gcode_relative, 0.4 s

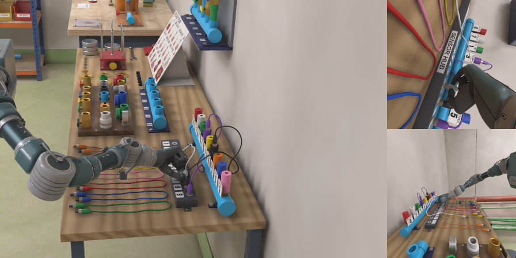R 648 -169 44, 77 -40 -49, 47 88 2, 1, tips 17 36 106, 18 59 109, 7 45 62, -10 44 55, -22 42 51. Base. Camera 368 -1564 915, 18 88 -44, 98 -18 5

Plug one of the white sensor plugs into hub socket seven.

G91 G1 X-3.8 Y-1.6 Z-9.7 A-0.1 B-0.1 C0.0 S0.0
M100 (thumb) -1.2 -0.6 0.6
